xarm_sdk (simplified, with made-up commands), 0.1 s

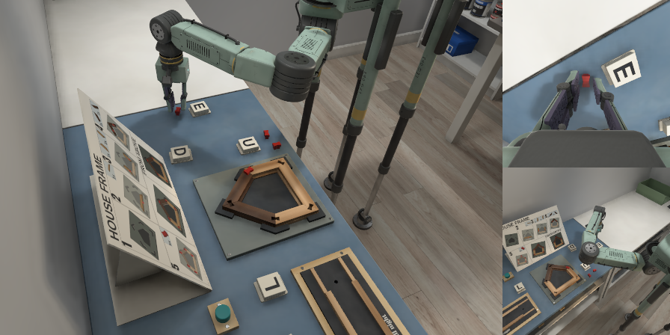R 675 -33 38, 0 0 -100, -87 49 0, 24. Base. Camera 895 918 755, -32 -62 -72, -91 42 4
arm.set_servo_cartesian([675.0, -33.1, 38.1, 179.9, -0.1, -119.1])
arm.set_gripper_position(172)
base.move(0.0, 0.0, 0.0)

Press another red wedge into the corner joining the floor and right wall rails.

arm.set_servo_cartesian([675.5, -33.2, 32.2, 180.0, -0.1, -119.1])
base.move(0.1, 0.0, 0.0)
